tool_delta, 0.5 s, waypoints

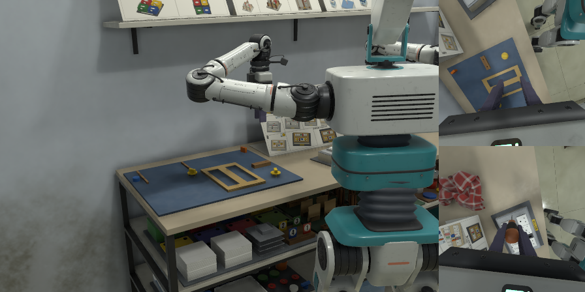R 626 424 1769, 0 100 0, 9 0 -100, 29. L 134 378 1491, 0 100 0, 21 0 -98, 46. Base. Camera 634, -1 31 95, 100 4 0

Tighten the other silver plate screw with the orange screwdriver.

R498501481500500495491 L500500500 B500500500
